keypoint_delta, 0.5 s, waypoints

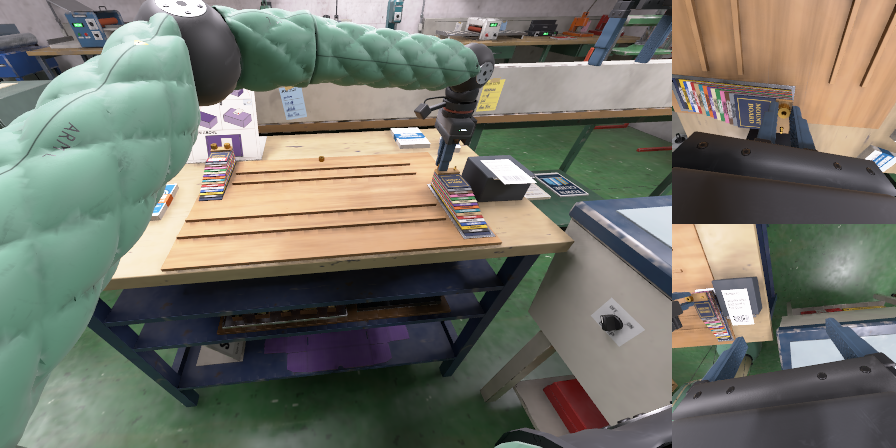R 561 92 607, 0 100 0, 97 0 24, 110. L 266 319 603, 0 100 0, 3 0 100, 17. Camera 400, 0 65 76, 100 1 0

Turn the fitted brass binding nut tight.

R500500500500500500500500500 L501499501505501493492501504
